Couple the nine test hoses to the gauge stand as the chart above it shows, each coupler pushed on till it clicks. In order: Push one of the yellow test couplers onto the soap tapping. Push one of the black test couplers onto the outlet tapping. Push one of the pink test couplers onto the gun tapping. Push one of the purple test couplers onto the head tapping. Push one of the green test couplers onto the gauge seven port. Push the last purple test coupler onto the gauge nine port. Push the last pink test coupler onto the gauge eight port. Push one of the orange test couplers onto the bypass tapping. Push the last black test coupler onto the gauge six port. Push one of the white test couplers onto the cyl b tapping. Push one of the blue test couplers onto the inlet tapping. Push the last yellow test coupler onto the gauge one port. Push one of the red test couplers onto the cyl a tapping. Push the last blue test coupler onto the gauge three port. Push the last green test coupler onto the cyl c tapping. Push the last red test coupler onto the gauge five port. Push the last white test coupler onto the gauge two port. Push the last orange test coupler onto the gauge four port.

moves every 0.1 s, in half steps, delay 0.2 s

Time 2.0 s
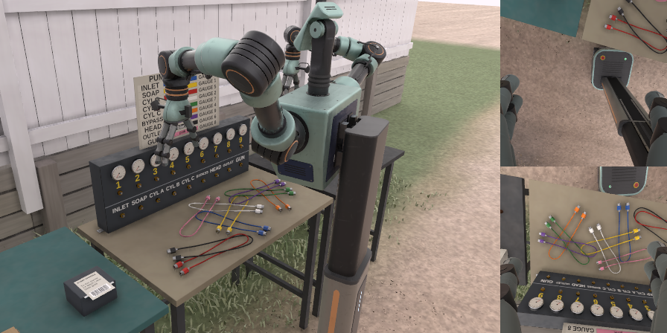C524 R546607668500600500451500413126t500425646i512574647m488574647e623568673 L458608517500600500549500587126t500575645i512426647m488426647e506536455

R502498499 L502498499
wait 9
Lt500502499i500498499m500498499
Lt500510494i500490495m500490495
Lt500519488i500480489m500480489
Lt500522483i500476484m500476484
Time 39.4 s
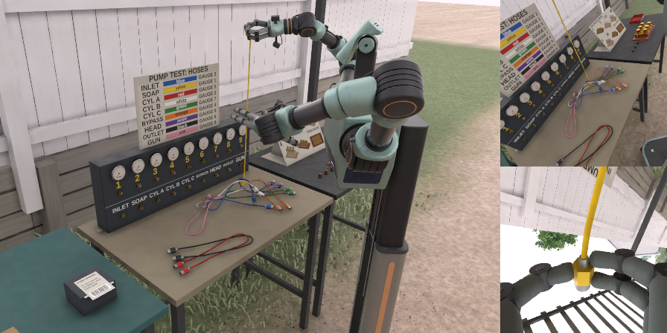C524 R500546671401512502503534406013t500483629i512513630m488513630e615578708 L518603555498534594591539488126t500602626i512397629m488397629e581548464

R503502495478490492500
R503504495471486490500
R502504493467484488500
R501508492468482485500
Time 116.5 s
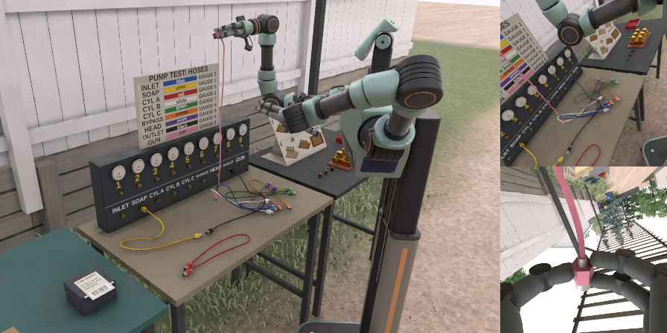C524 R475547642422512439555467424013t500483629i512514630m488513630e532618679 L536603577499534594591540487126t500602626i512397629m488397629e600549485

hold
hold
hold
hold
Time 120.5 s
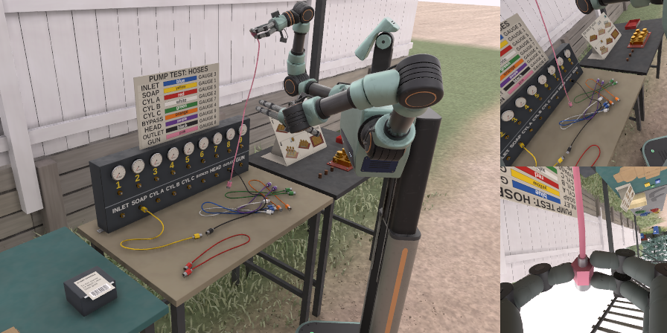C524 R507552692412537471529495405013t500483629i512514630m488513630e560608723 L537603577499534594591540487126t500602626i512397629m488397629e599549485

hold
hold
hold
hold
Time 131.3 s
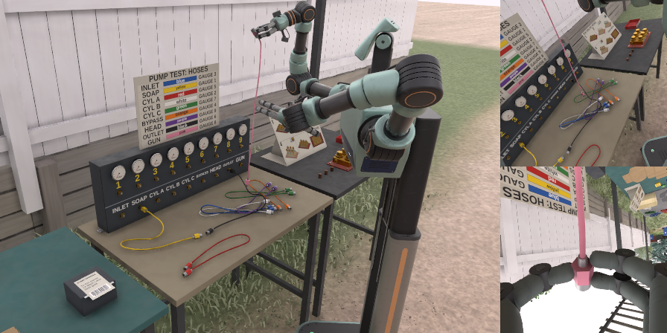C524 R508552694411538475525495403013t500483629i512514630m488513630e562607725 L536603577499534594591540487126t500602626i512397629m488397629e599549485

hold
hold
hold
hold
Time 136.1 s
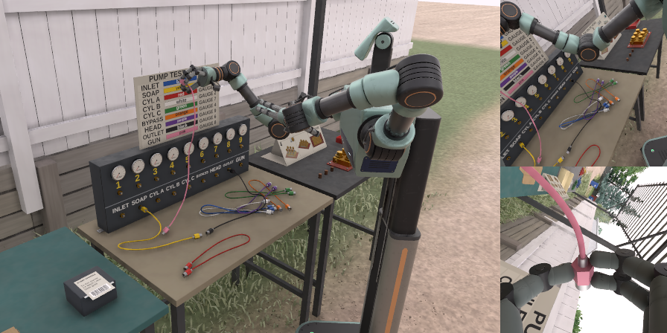C524 R441592647426507433531415457013t500484629i512514630m488513630e541644681 L536603577499534594591540487126t500602626i512397629m488397629e600549485

hold
R502496503
hold
hold
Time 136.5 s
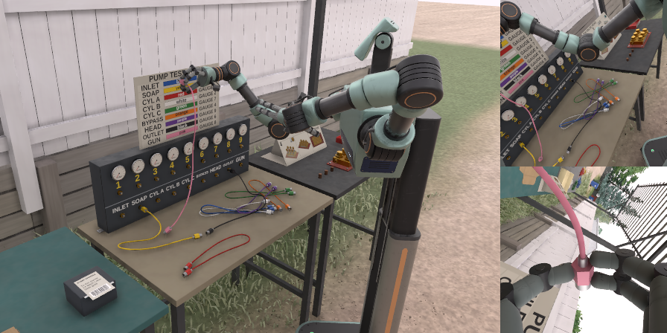C524 R441592647426507433531415457013t500484629i512514630m488513630e541644681 L536603577499534594591540487126t500602626i512397629m488397629e600549485

hold
hold
hold
R518538532509506495500
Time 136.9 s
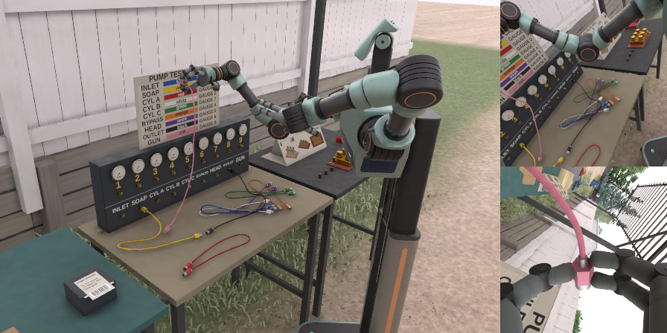C524 R441592647426507433531415457013t500484629i512514630m488513630e541643681 L536603577499534594591540487126t500602626i512397629m488397629e600549485

R531578565518512491500
R541596580523514487500
R545592576523514487500
R547594572524514486500
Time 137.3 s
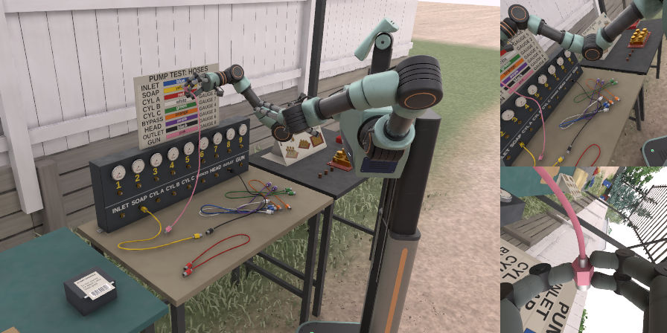C524 R444603656423516439524418448013t500484629i512514630m488513630e545648686 L536603576499534594591539487126t500602626i512397629m488397629e600549485

R551596567528512483500
R551592561528510480500
R555594563528510478500
R555592563528510478500
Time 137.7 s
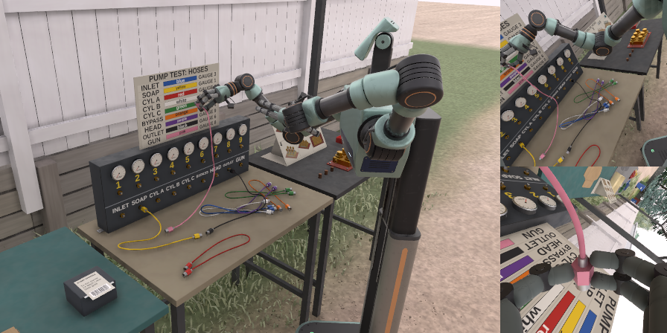C524 R455624671420536451510428431013t500484629i512514630m488513630e559656699 L537603577499534594591540487126t500602626i512397629m488397629e600549485

R558594564529510475500
R559594561524510473500
R559596561523510471500
R557592559522510473500
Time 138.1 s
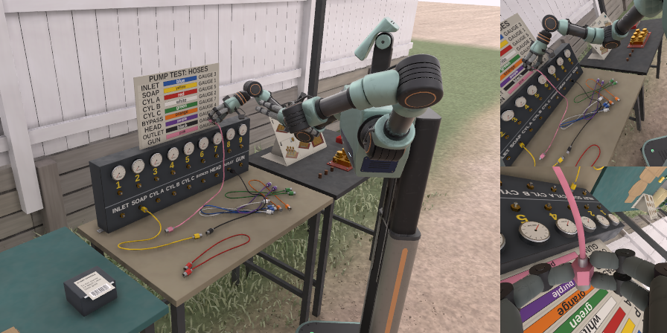C524 R466645685425558467492443418013t500484629i512514630m488513630e573657711 L537603577499534594591540487126t500602626i512397629m488397629e600549485

R559594561522510470500
R560592560520510471500
R560594560518512471500
R559592558514512473500
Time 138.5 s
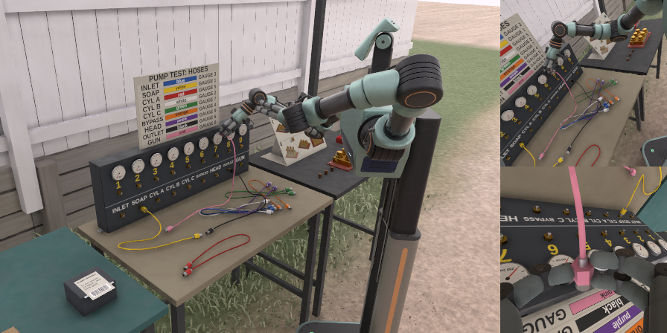C524 R479667699438576483476460412013t500484629i512514630m488513630e585656718 L537603577499534594591540487126t500602626i512397629m488397629e599549485

R560596560512514473500
R560596562510516474500
R558596564510516477500
R558592564509516480500
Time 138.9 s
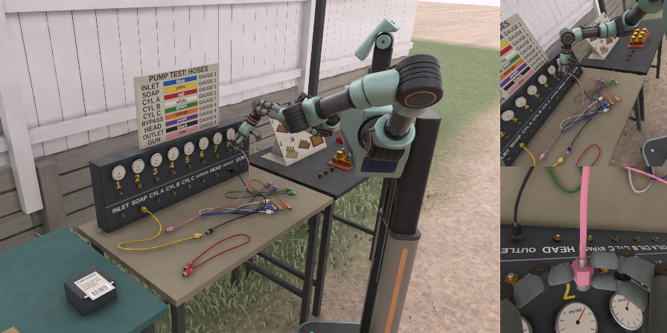C524 R491687712453588496461475411013t500484629i512514630m488513630e595655722 L537603577499534594591540487126t500602626i512397629m488397629e599549485

R564590564508518478500
R574580561511514476500
R583568557512510473500
R576564560511514478500
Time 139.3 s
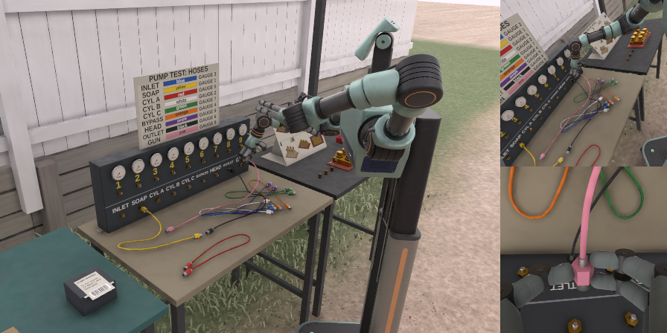C524 R505708726468595506447488416013t500484629i512514630m488513631e602655723 L536603577499534594591540487126t500602626i512397629m488397629e599549485

R549564565508516488500
R499556572504512499500
R451544570501508504500
R440528553501504504500
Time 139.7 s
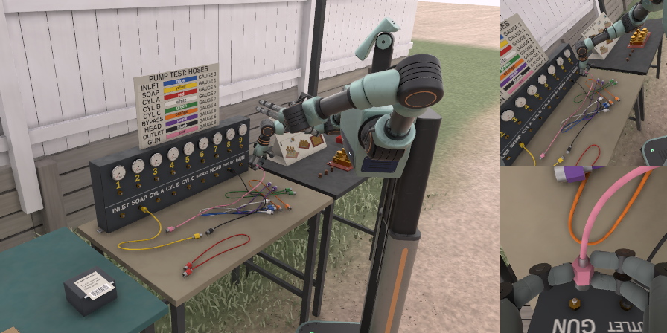C524 R516724742481597515438500421013t500484629i512514630m488513631e606656723 L537603577499534594591540487126t500602626i512397629m488397629e599549485

R453516535
R477504516
hold
hold
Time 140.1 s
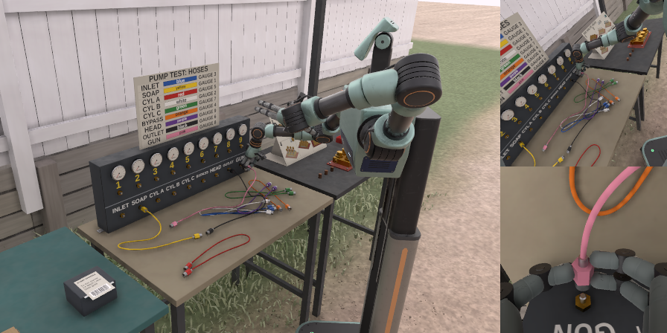C524 R507729751480597515437499423013t500484629i512514630m488513631e595661717 L536603577499534594591539487126t500602626i512397629m488397629e599548486

R503496500
hold
hold
R497498502502498503500
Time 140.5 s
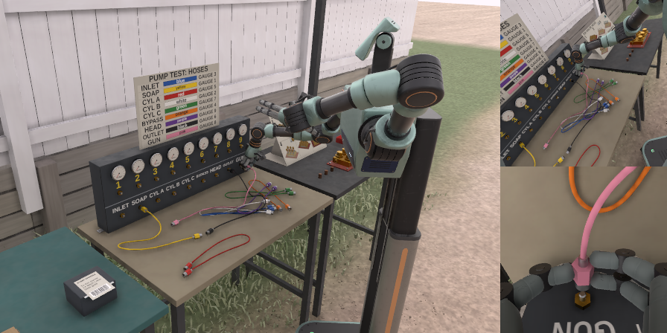C524 R507728751480597516437500423013t500484629i512514630m488513631e594661717 L537603577499534594591540487126t500602626i512397629m488397629e600549485

R493496508505496503500
R490496510505496503500
R490496510502496503500
R489498509
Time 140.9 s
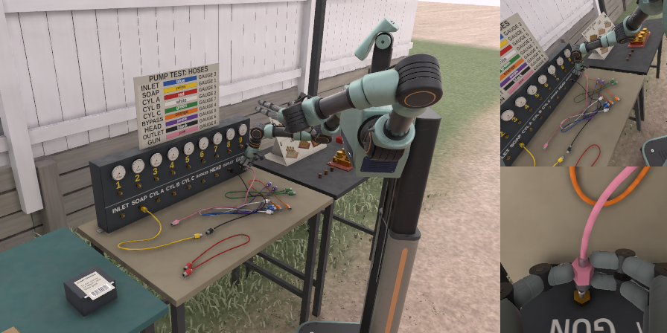C524 R505728752478596518438500421013t500484629i512514630m488513631e593661716 L536603577499534594591539487126t500602626i512397629m488397629e599549485

R489498509
R491498507
R490496510
R487496513
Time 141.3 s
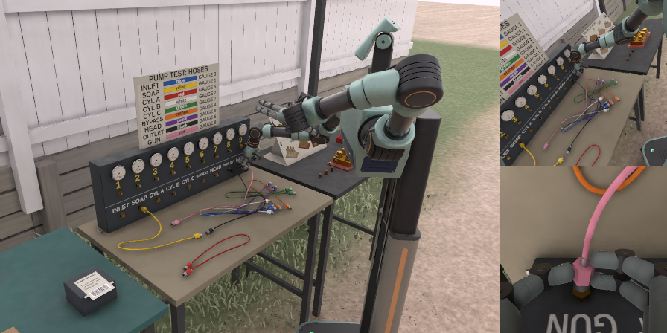C524 R503729754477596518439500421011t500485628i512513631m488513630e590662715 L537603577499534594591540487126t500602626i512397629m488397629e599549485

R484496515
R482496516
R484496515
R483496514t500514492i500488493m500487493
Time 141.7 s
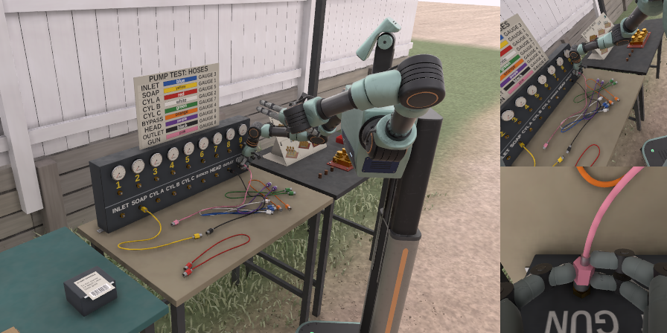C524 R502729755477596518439500421011t500485628i512513631m488513630e587661714 L537603576499534594591540487126t500602626i512397629m488397629e599549486

hold
R489496509
R495496504
R500498500
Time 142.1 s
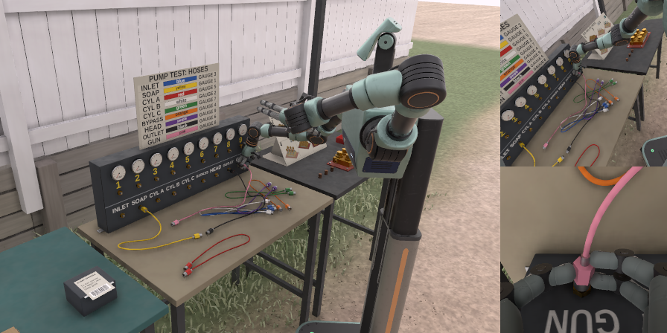C524 R502728755477596518439500421011t500485628i512513630m488513630e586661714 L538603576499534594591540487126t500602626i512397629m488397629e599548486

R502498496
R503498495
hold
hold
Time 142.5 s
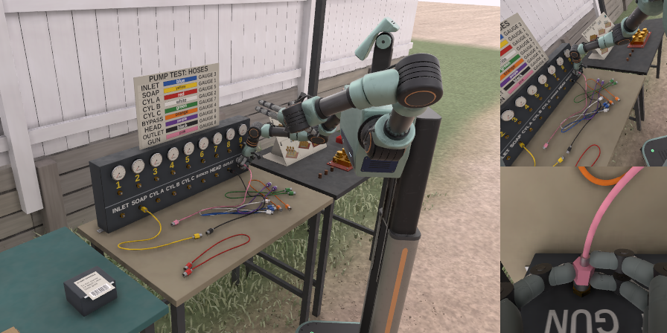C524 R502728755477595518439501421012t500485628i512513630m488513630e589661715 L536603577499534594591539487126t500602626i512397629m488397629e599548486

hold
Rt500507496i500494497m500493497
Rt500500499i500499500m500499500
Rt500499500i500501500m500501500
R503498498t500498500i500503500m500503500
Rt500497500i500505500m500505500
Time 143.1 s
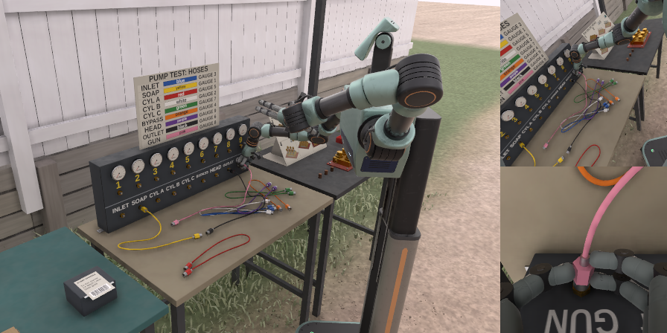C524 R502728755477596518439500421012t500484629i512513630m488513630e589661715 L536603577499534594591540487126t500602626i512397629m488397629e599549485

Rt500493501i500509500m500508500
Rt500493502i500507500
Rt500497500
hold
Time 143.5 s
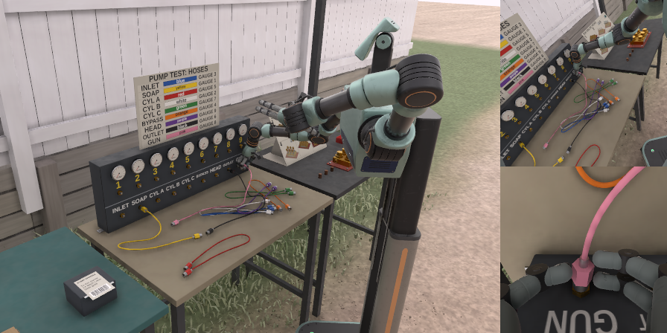C524 R502728755477596518439500421021t500480629i512518631m488518630e589661715 L537603577499534594591540487126t500602626i512397629m488397629e599549485

Rt500501500
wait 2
R513484490
R527470479500502500500
R539456466498514501500
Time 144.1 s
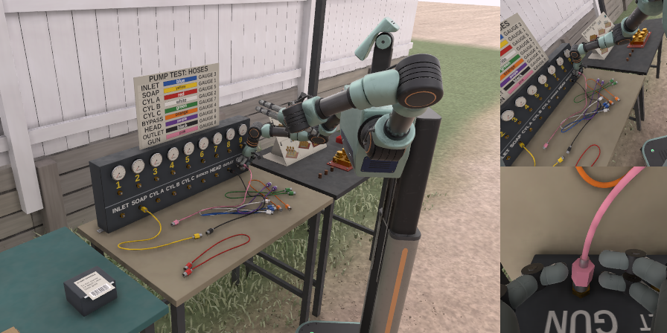C524 R502728755477596518439500421028t500477630i512522631m488522630e589661715 L537603577499534594591540487126t500602626i512397629m488397629e599549485

R548448454496530501500
R550458450493544501500
R547476447493556501500
R546492448491564502500
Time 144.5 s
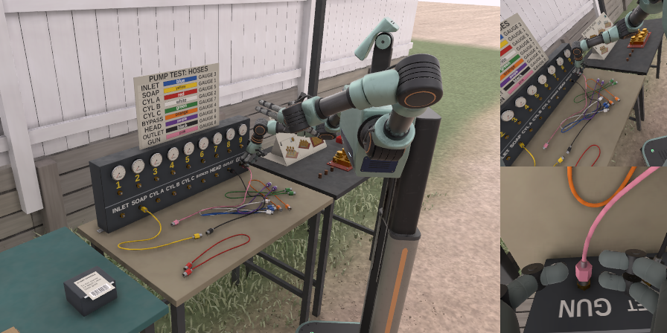C524 R509720748478596520431499428028t500477630i512522631m488522630e600657721 L537603577499534594591540487126t500602626i512397629m488397629e599549485

R544502450492566503500
R545510451494570505500
R545514451494570505500
R547518450492572506500
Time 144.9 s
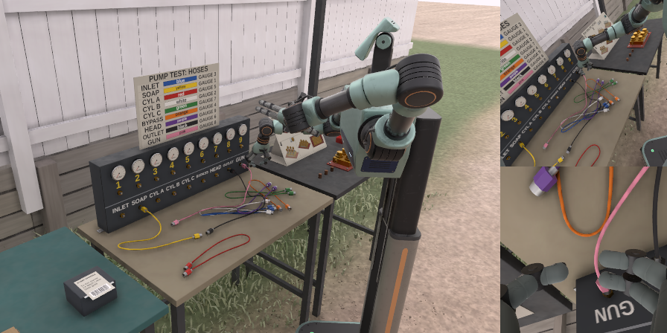C524 R519718737486596523406495465028t500477630i512522631m488522630e607656723 L536603577499534594591539487126t500602626i512397629m488397629e599549486

R545520451495570507500
R547524447496566508500
R547524447498558507500
R542520454498544504500
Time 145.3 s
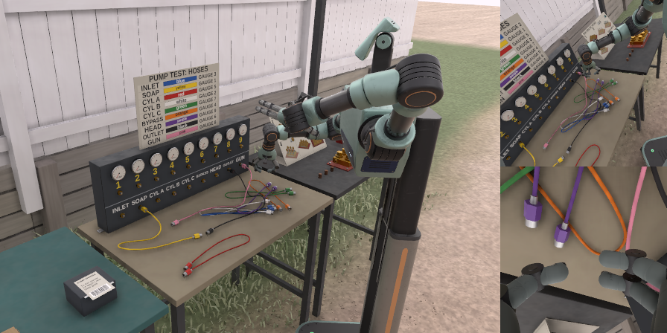C524 R529722727494597524402490517028t500477630i512522631m488522630e611660720 L537603577499534594591540487126t500602626i512397629m488397629e599549486

R531514465500526503500
R518506481498514501500
R506500495
R501498502500500500500
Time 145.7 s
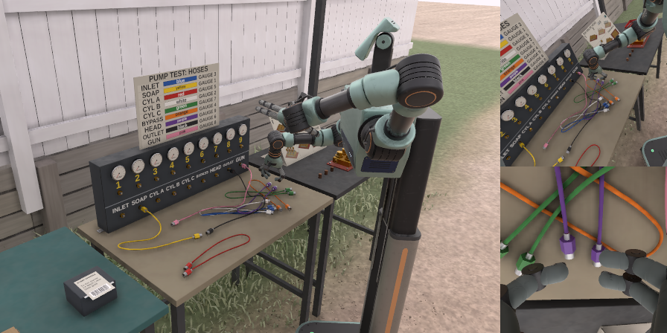C524 R537726717498597525413486547028t500477630i512522631m488522630e617665715 L537603577499534594591540487126t500602626i512397629m488397629e599549486

hold
hold
hold
hold
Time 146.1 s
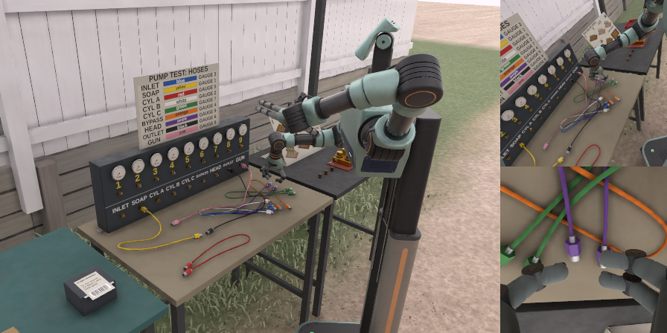C524 R538727717498597524414486549028t500477630i512522631m488522630e617665714 L536603577499534594591539487126t500602626i512397629m488397629e599549486

R502500499
hold
hold
R502498499
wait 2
R504508502498500501500
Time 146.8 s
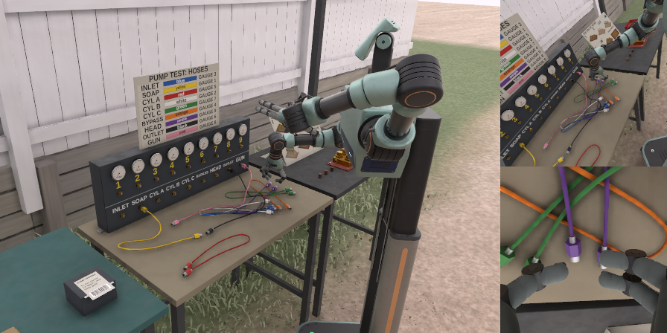C524 R538727716498597524414486549028t500477630i512522631m488522630e617665714 L536603577499534594591540487126t500602626i512397629m488397629e599549486

R507518505497498502500
R507530509497496502500
R507540509495496504500
R507542505
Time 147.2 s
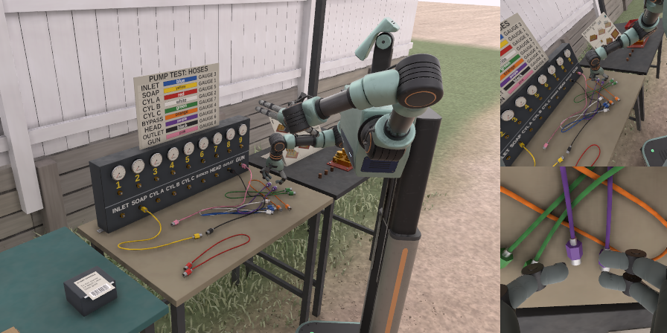C524 R538730717497597523413486548028t500477630i512522631m488522630e618665714 L536603577499534594591540487126t500602626i512397629m488397629e599549486

R504540502
R503530500498500501500
R502518499
R502508499
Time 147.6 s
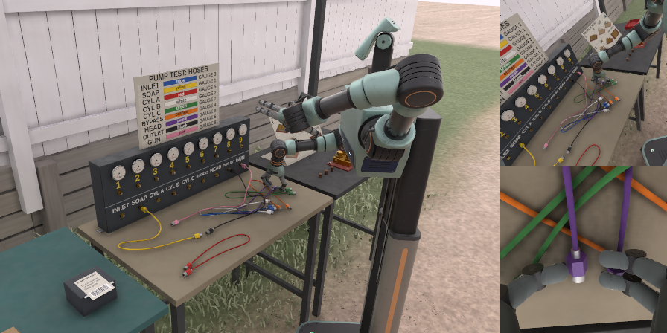C524 R539739718496598521413486547028t500477630i512522631m488522630e620667711 L537603577499534594591540487126t500602626i512397629m488397629e599549486

hold
Rm500501501
Rt500504500i500496500m500497501
Rt500505500i500495500m500496501
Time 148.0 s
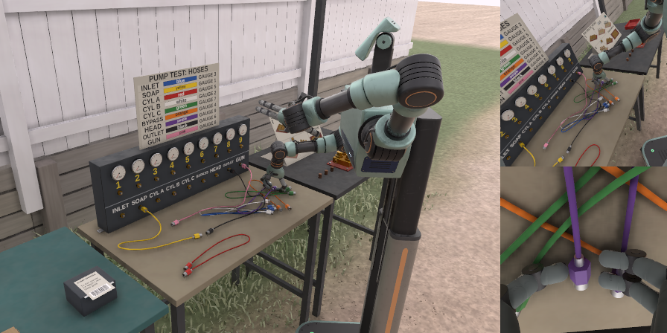C524 R539740718495598521413486547028t500477630i512522631m488521630e620668710 L537603576499534594591540487126t500602626i512397629m488397629e599548486

Ri500495500m500496501
Rt500504500i500495500m500495500
R501502502500500500500i500495500m500495500
Rt500503500i500495500m500495500
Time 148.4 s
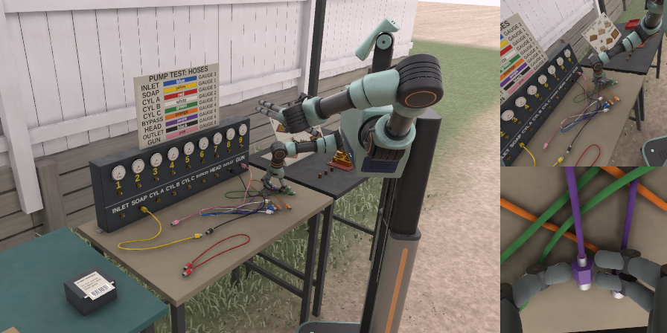C524 R539740718495598520413486547020t500481630i512517631m488518631e620668710 L537603576499534594591540487126t500602626i512397629m488397629e599548486

R501500502t500499499i500501500m500495500
Rt500503498i500497499m500498499
Rt500510494i500492496m500493496
Rt500515492i500488494m500489494
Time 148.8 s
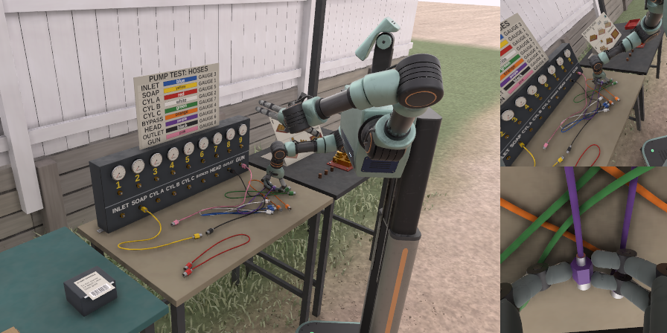C524 R539740718495598520413486547017t500481630i512515631m488513631e619669710 L537603576499534594591540487126t500602626i512397629m488397629e599548486

Rt500516491i500487493m500488493
hold
Rt500513493
Ri500488494m500487493
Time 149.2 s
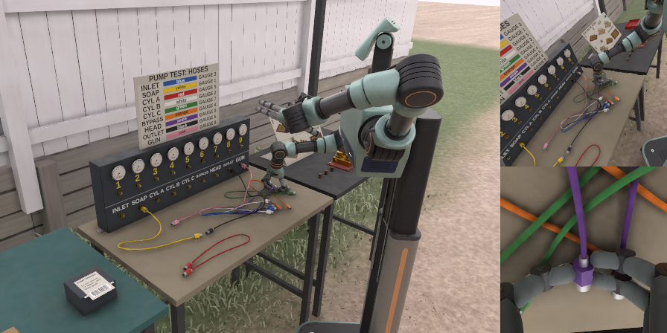C524 R539740718495598520413486547012t500485627i512513630m488514631e619669710 L537603577499534594591540487126t500602626i512397629m488397629e599548486

hold
hold
R500476500
R494452499500496500500
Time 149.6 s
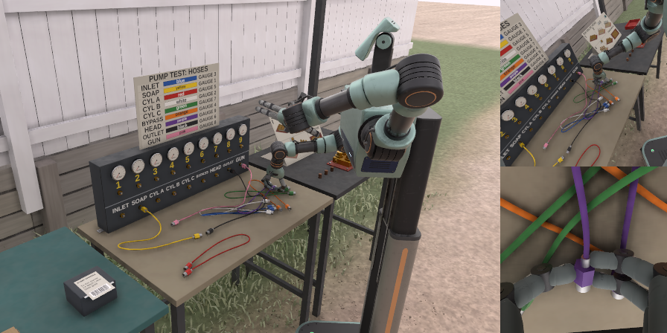C524 R539740718495598521413486547011t500485627i512513630m488514631e619669710 L536603577499534594591540487126t500602626i512397629m488397629e599548486

R468434495500478497500
R440428489501458494500
R418442483501444494500
R407460482502434493500
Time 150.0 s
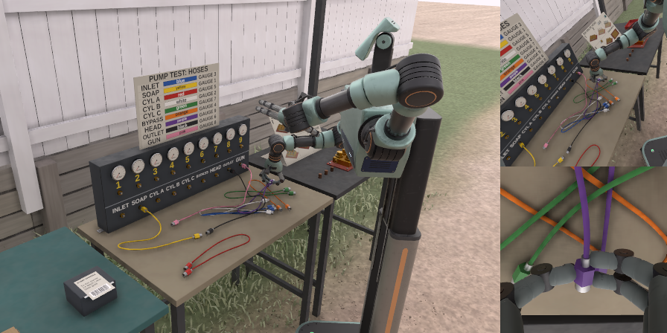C524 R534730718494598520408487537011t500485628i512513630m488514631e617666714 L537603577499534594591540487126t500602626i512397629m488397629e599549486

R409472482504428492500
R415474483505426493500
R419476485506426495500
R419480485505428496500
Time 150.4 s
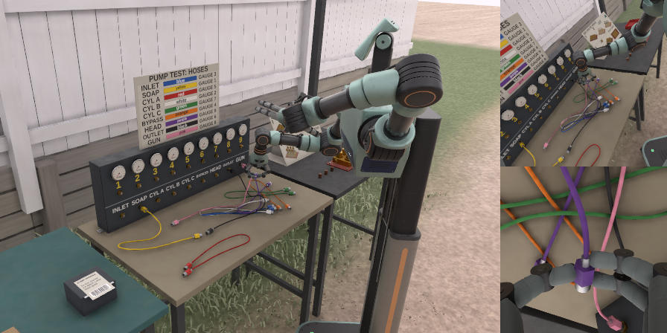C524 R514722714490598518401492489011t500485628i512513630m488514631e601672706 L536603577499534594591539487126t500602626i512397629m488397629e599548486

R416494485506428498500
R410512487509428498500
R413536503509434498500
R422548521506446498500
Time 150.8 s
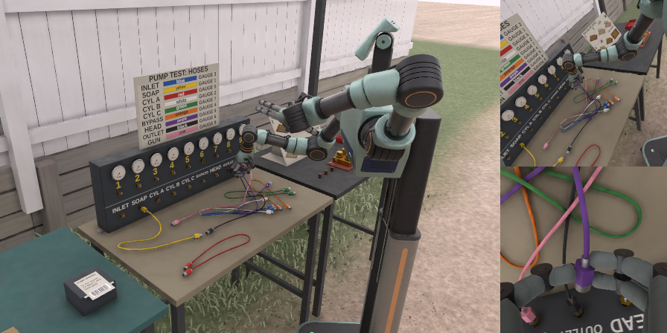C524 R496720711485598515421497439011t500485628i512513630m488514631e585674697 L537603577498534594591540487126t500602626i512397629m488397629e600549485

R441538532503468500500
R460518530
R485504520
R498498507501500502500
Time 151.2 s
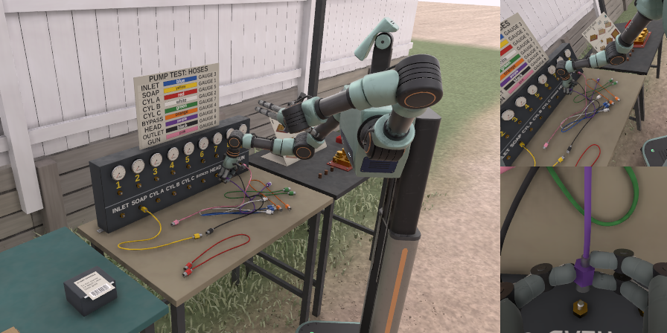C524 R480728715482598512444500417011t500485628i512513630m488514631e570670691 L536603577499534594591539487126t500602626i512397629m488397629e600549485

hold
R503498500
R501500502
R495498507
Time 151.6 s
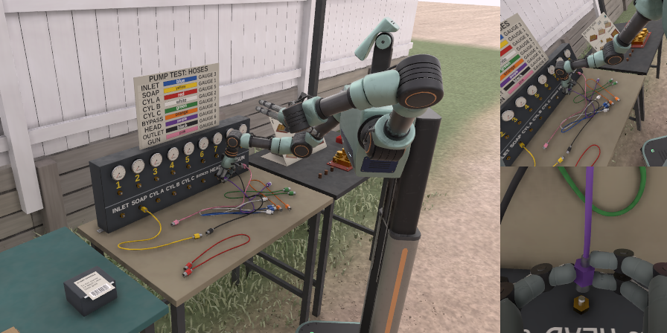C524 R479728716481597513444500417011t500485628i512513630m488514631e567668691 L537603577499534594591540487126t500602626i512397629m488397629e600549485

R486496511
R484496512
R486496511499500498500
R490496510
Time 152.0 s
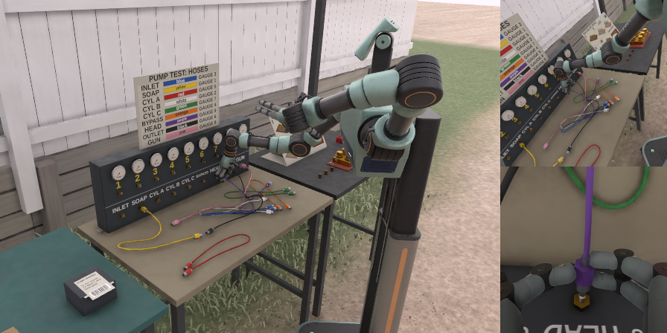C524 R476729719481597513444500417011t500485628i512513630m488514631e564666691 L536603577499534594591540487126t500602626i512397629m488397629e600549485

R492496509500500500500
R490496510
R490496510
R489498512
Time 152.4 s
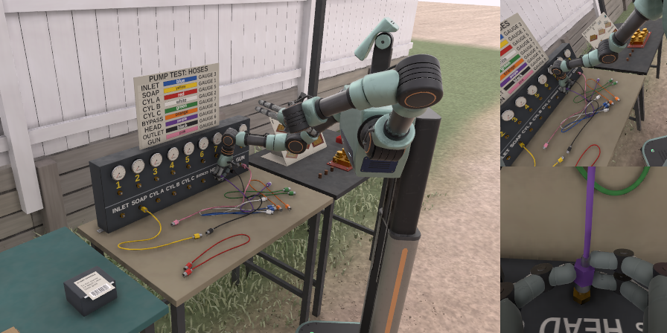C524 R474728720482598512444500417011t500485627i512513630m488514631e561664691 L536603577499534594591540487126t500602626i512397629m488397629e600549485

R486498514
R484496515
R482496516
hold
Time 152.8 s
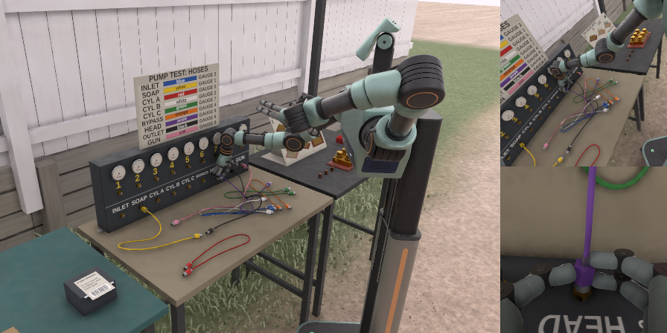C524 R473728721482598512444500417011t500485627i512513630m488514631e558661691 L537603576499534594591540487126t500602626i512397629m488397629e600549485

hold
R493498508
R500498503
R504498499
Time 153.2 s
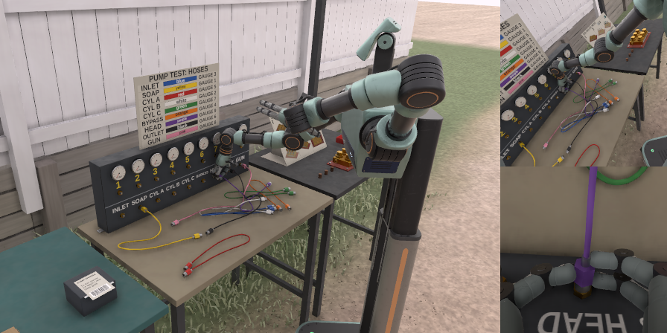C524 R472728722482598512444500417011t500485627i512513630m488513631e557660690 L537603576499534594591540487126t500602626i512397629m488397629e599548486

R509498495
hold
R508498494
hold
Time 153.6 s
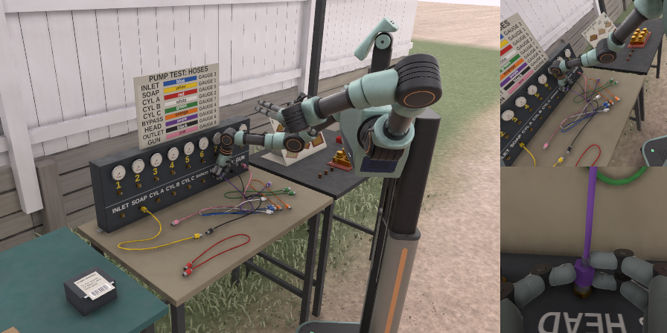C524 R472728722481597513444500417011t500485627i512512630m488514631e559662691 L536603577499534594591539487126t500602626i512397629m488397629e599549486

hold
R503496498500500500500
hold
hold
Rt500513493i500487493m500486492
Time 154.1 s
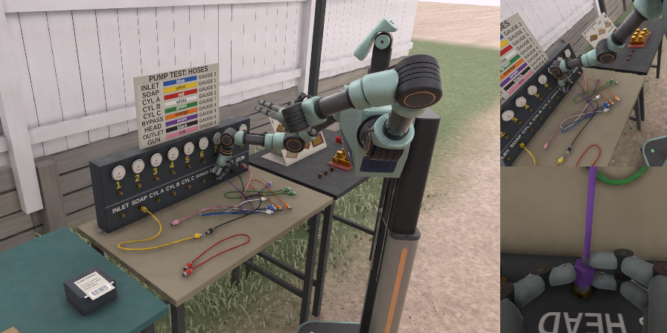C524 R472728722482598512444500417011t500485628i512512630m488514631e559662691 L536603577499534594591539487126t500602626i512397629m488397629e600549485

R503496498
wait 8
Rt500512494i500489494m500487493
Rt500505497i500496497m500495496
Rt500496501i500506500m500504499
Rt500492502i500509500m500508499
Rt500492502i500510500m500509500
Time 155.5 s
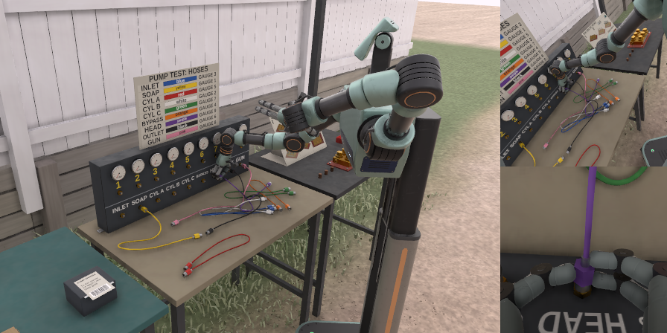C524 R473728722482598512444500417012t500485628i512513631m488514631e559662691 L536603577499534594591540487126t500602626i512397629m488397629e600549485

Rt500494501m500506500
R501498502t500498500i500502500m500502500
hold
hold
